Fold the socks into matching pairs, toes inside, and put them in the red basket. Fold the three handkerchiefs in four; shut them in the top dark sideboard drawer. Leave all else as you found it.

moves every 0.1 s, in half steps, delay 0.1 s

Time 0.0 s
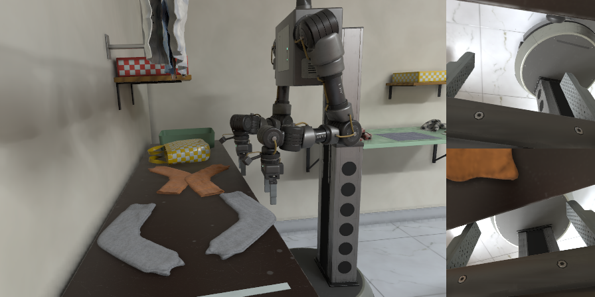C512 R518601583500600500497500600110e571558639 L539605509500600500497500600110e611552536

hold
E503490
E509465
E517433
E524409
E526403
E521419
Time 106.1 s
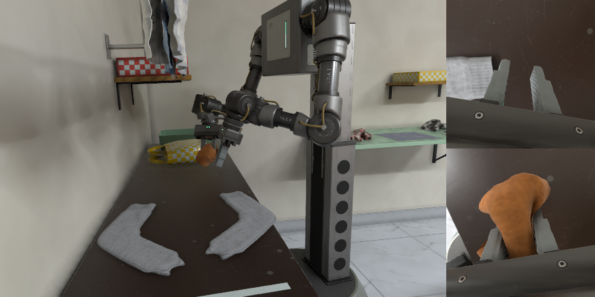C512 R483575544493586450401500513028e522539624 L494571501463593495487500599028e579543491

E608469
E575479
hold
hold
hold
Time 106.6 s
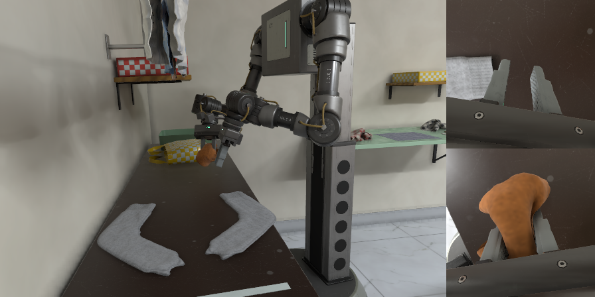C512 R483575544493586450401500513028e522539624 L494571501463593495487500599028e579543491

hold
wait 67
E496500
E480501
E455504
E426507
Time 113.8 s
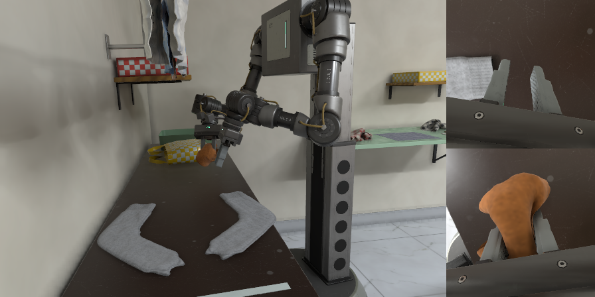C512 R483575544493586450401500513028e522539624 L494571501463593495487500599028e579543491

E397510
E372513
E351515
E337516
E331516
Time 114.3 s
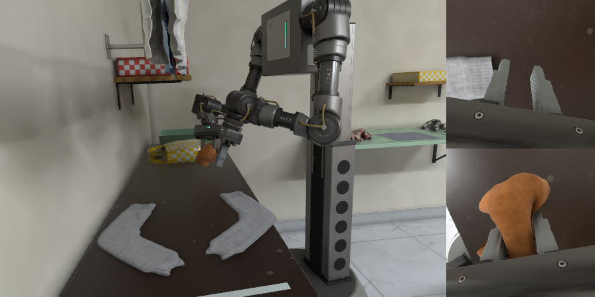C512 R483575544493586450401500513028e522539624 L494571501463593495487500599028e579543491

E334516
E341515
E356514
E378512
E406509
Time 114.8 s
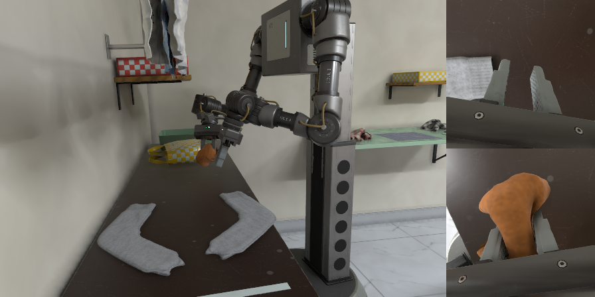C512 R483575544493586450401500513028e522539624 L494571501463593495487500599028e579543491

E436506
hold
hold
hold
hold
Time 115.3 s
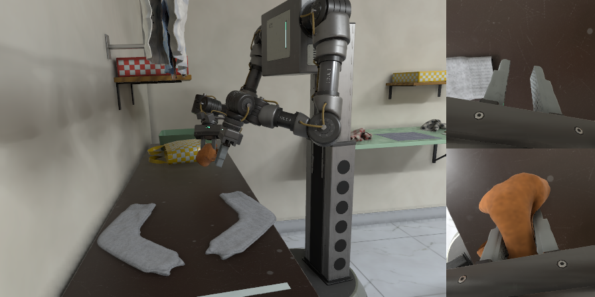C512 R483575544493586450401500513028e522539624 L494571501463593495487500599028e579543491

hold
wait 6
B497500500
B485500500
B470500500
B456500499
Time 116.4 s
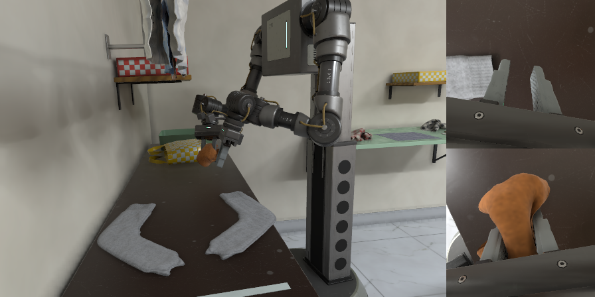C512 R486576545494587450401501513028e527539625 L497572502464593495487500599028e585543493

B449500499
R508496502500500502500 B447500499
B454500499
B467500499
B484500500
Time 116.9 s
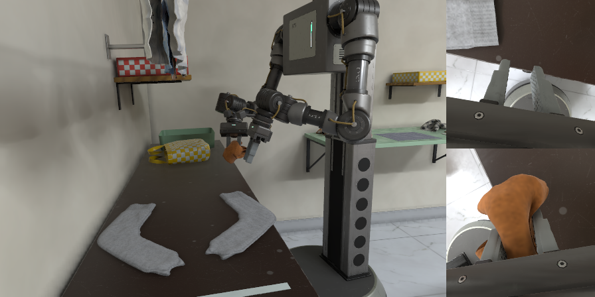C512 R512574552493586450401499513028e551539632 L523571509463593495487500599028e609543499

hold
hold
hold
hold
hold
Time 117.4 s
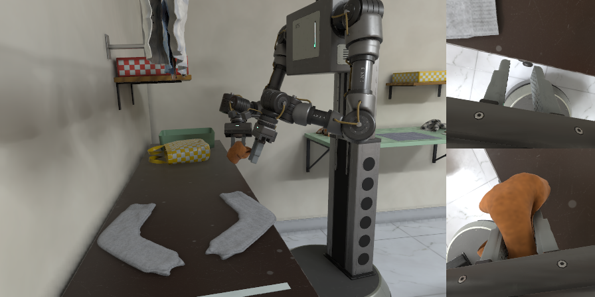C512 R513575552493587450401500513028e552539632 L523571509463593495487500599028e609543499

hold
hold
hold
hold
hold
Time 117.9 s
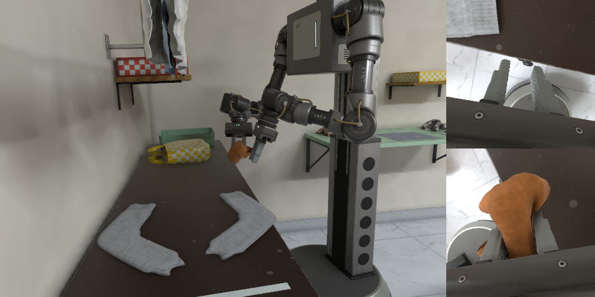C512 R513575552493587450401500513028e552539632 L524571509463593495487500599028e610543499

hold
hold
hold
hold
R500500502
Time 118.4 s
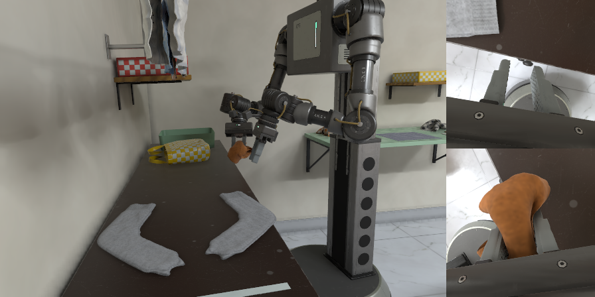C512 R514575552493587450401500513028e552539632 L524571509463593495487500599028e610543499

hold
hold
hold
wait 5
R500500498
hold
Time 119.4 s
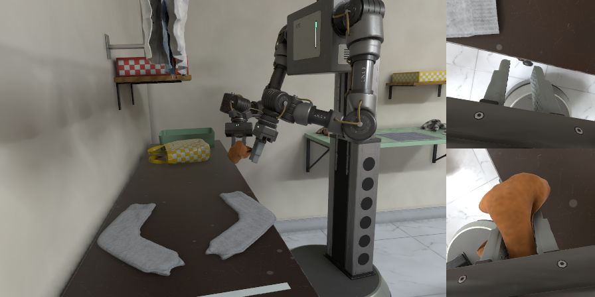C512 R514575552493587450401500513028e552539632 L524571509463593495487500599028e610543499

hold
hold
hold
hold
R500498502
hold
hold
hold
hold
hold
hold
R500500500
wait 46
R490490508496506502500e493502518
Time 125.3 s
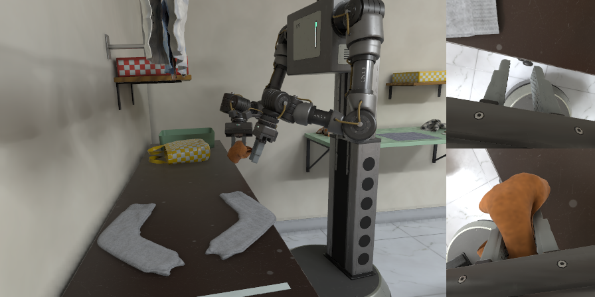C512 R513575552493587450401500513028e552539632 L524571509463593495487500599028e610543499

R479478519490512502500e486502541
R463464532484518505500e479500565
R456452538480522507500e476498579
R452442542478524507500e474496587
R454438542476524507500e476492585
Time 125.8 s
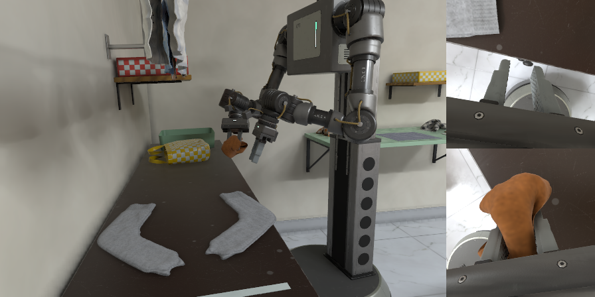C512 R506567559483580443404498526028e547539647 L524571509463593495487500599028e610543500

R456432540476524507497e491494570
R460432538476524507496e506500550
R462428538476524509509
R464424538479522511497
R466418540479522513500
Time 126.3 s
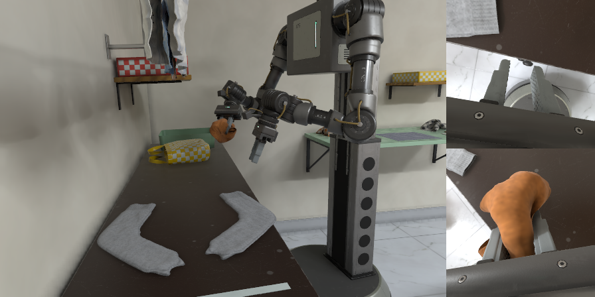C512 R496550569465566434411499546025e547539661 L524571509463593495487500599028e610543499

R466412540479522515497
R468410540481520515497
R470404537481520515500
R472400537481518515500
R474400535479518515500
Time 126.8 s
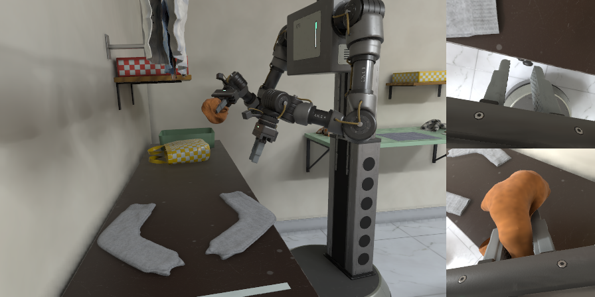C512 R488528578446549432421498561021e546537667 L524571509463593495487500599028e610543499

R472398533479520515500
R473398529481520515500e476488499
R475396525483516515500e446468509
R479396521487512513500e409436528
R481394515490510510500e365386559
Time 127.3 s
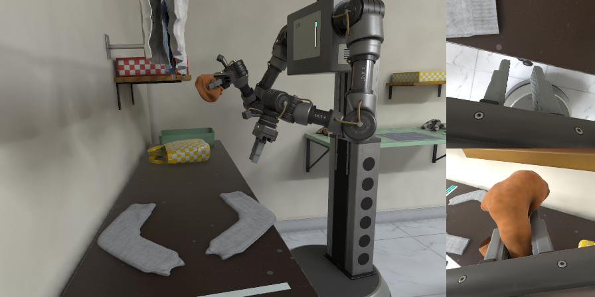C512 R481502586431531434431500572021e534530671 L524571509463593495487500599028e610543499

R483394511492508508500e345332574
R483396513492506508500e353298567
R485398515492506508500e376286546 L500500500
R483404517492508506500e409298530
R479408517492508506500e445322529
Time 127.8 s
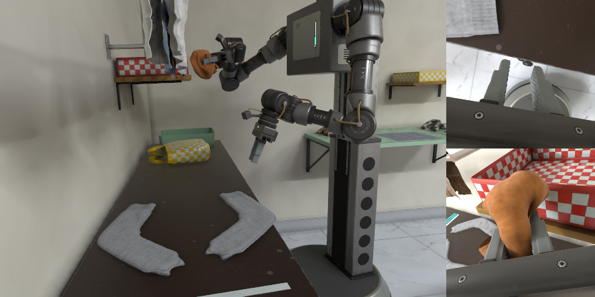C512 R478479589425521437435499576021e506494683 L524571510463593495487500599028e610543499

R473424517494506504500e478370533
R465444520498504500500e500418538
R447456523504502494500e512448545
R429464523508500490500e518472543
R413470524509500488500
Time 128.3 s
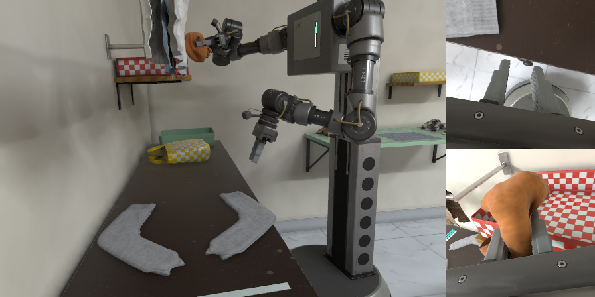C512 R469462593422518440439500580021e501464692 L524571509463593495487500599028e609543499

R401476525509500488500
R395480523509500488500
R391484523511500487500
R397490523511500485500
R409500520513500483500
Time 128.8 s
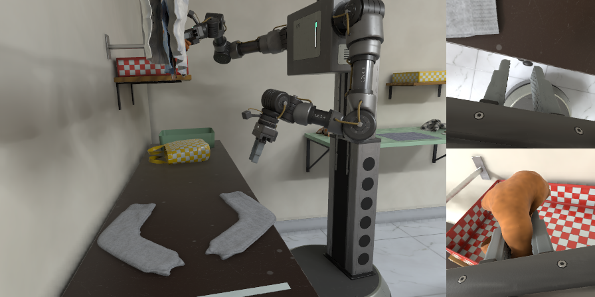C512 R442456600425533443439500579021e501460694 L524571509463593495487500599028e609543499

R419516520515500479500
R425532518519500477500
R431552517521502473500
R435566513523502473500
R446566511519500477500
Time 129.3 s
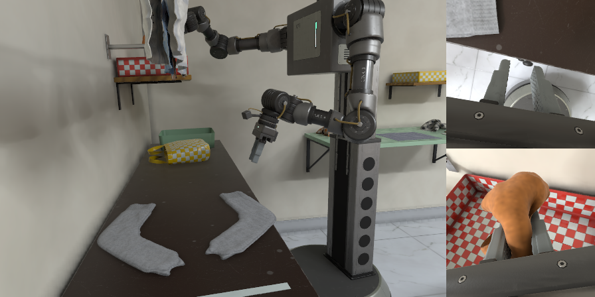C512 R423463605434555449439500579021e496454684 L524571509463593495487500599028e610543499

R458558510515500481500
R476536509509502488500
R492518504
hold
hold
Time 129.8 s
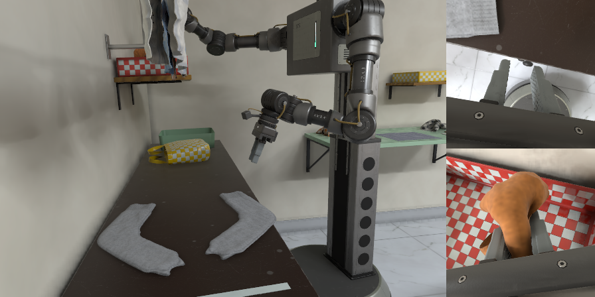C512 R415473607441567455439500579021e494452678 L524571509463593495487500599028e609543499

R500498498
hold
hold
hold
hold
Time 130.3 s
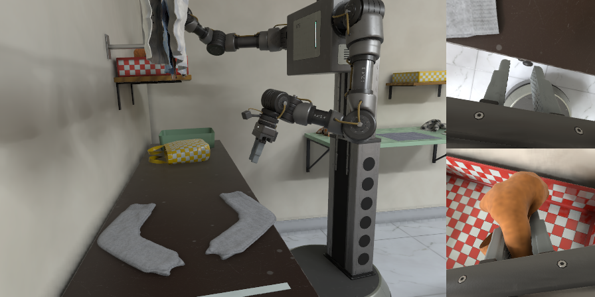C512 R415473606441567455439500580021e494452677 L524571509463593495487500599028e609543499

hold
hold
R500500502
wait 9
R500508500504500496500
R500518498508500492500
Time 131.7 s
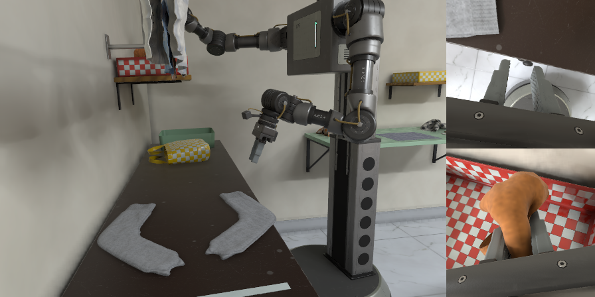C512 R415473607441567455439500580021e494451677 L524571509463593495487500599028e609543499

R500530496511500485500
R500540496515500481500e490468458
R502544494515500479500e492462456
R502542496515500481500e494462456
R502542498513500483500e494472456
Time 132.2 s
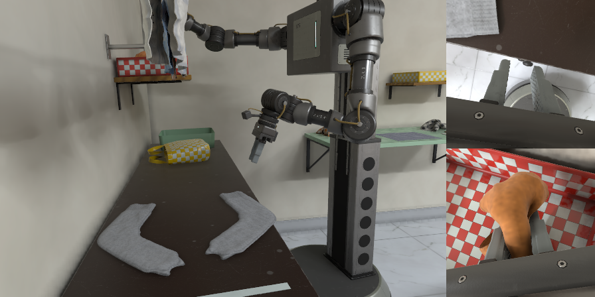C512 R415482606451579462439500579021e492445668 L524571509463593495487500599028e609543499

R502540498511500485500e496482460
R502536498508500490500
R500526498506500494500
hold
R502504500
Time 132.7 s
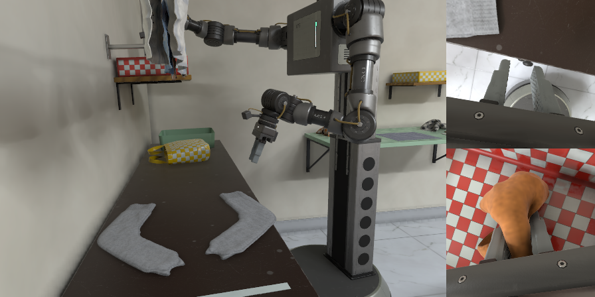C512 R415490605459585468439500579021e492443661 L524571509463593495487500599028e609543499

R502502498
R500502498
hold
hold
hold
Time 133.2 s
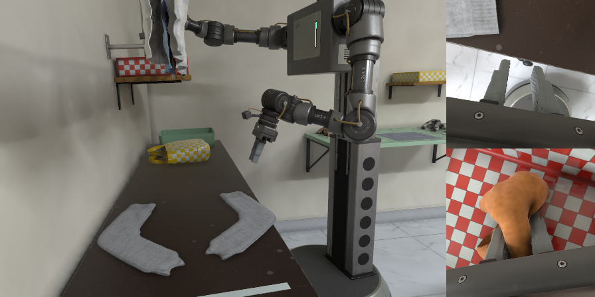C512 R415491605459586469439500579021e492443661 L524571509463593495487500599028e609543499

R500508500500500498500
R500516500
R500522500502500498500
R500522500502500498500
hold
R498520502
